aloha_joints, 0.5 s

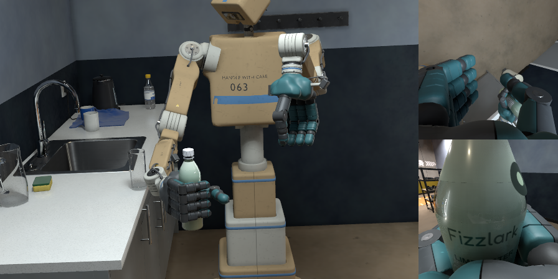R joints 47 17 31 -55 41 158, 854 -182 159, 82 58 2, 58 -82 2, 11, tips 0 -65 179, 43 -28 142, 14 -28 142, -14 -28 142, -43 -28 142. L joints 77 7 53 14 -104 167, 761 75 321, 35 -8 -93, 78 -53 34, 49, tips 0 39 180, 43 -35 184, 14 -35 184, -14 -35 184, -43 -35 184. Torso joints 627. Camera 2326 -108 772, -96 -3 -28, -2 100 -5
[1.343, 0.117, 0.925, 0.253, -1.818, 2.910, 0.31, 0.000, 0.039, 0.180, 0.043, -0.035, 0.184, 0.014, -0.035, 0.184, -0.014, -0.035, 0.184, -0.043, -0.035, 0.184, 0.821, 0.299, 0.533, -0.968, 0.719, 2.758, 0.07, 0.000, -0.065, 0.179, 0.043, -0.028, 0.142, 0.014, -0.028, 0.142, -0.014, -0.028, 0.142, -0.043, -0.028, 0.142, 0.627]

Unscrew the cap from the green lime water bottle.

[1.337, 0.120, 0.936, 0.258, -1.818, 2.912, 0.31, 0.000, 0.039, 0.180, 0.043, -0.035, 0.184, 0.014, -0.035, 0.184, -0.014, -0.036, 0.184, -0.043, -0.035, 0.184, 0.826, 0.467, 0.512, -0.908, 0.740, 2.824, 0.00, 0.000, -0.065, 0.180, 0.043, -0.034, 0.133, 0.014, -0.034, 0.133, -0.014, -0.034, 0.133, -0.043, -0.034, 0.133, 0.627]
